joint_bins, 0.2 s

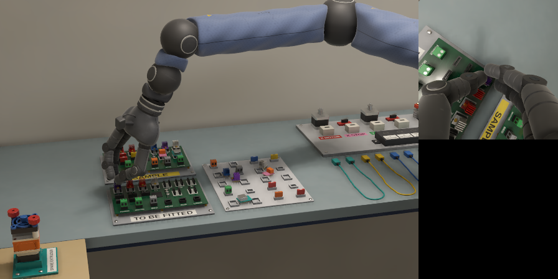R joints 96 19 -92 80 -65 -6 164, 974 78 57, 36 28 -89, 92 -26 29, 3, tips 0 -13 174, 15 3 173, -15 21 179. Torso joints 524. Base. Camera 6 1234 774, 48 -78 -39, -85 -52 -1

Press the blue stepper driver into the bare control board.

133 133 126 128 126 147 102 15 128 125 129 128 136 131 128 125 128 128 128 128 128
